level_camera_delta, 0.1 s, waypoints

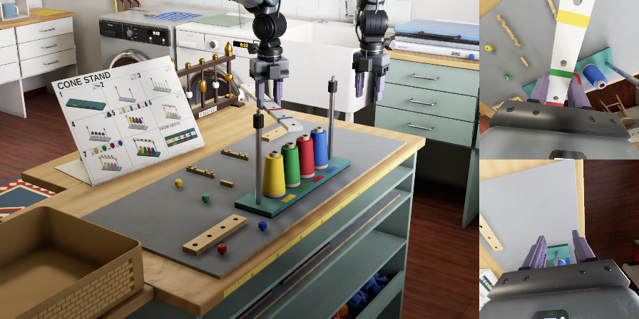R 371 555 1874, 0 100 0, 81 0 -59, 51. L 73 529 1711, -1 100 1, 96 0 29, 37. Base. Camera 742, 0 37 93, 100 1 0

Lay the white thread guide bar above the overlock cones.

R500500500500502500500 L530470490500421499490 B500500500
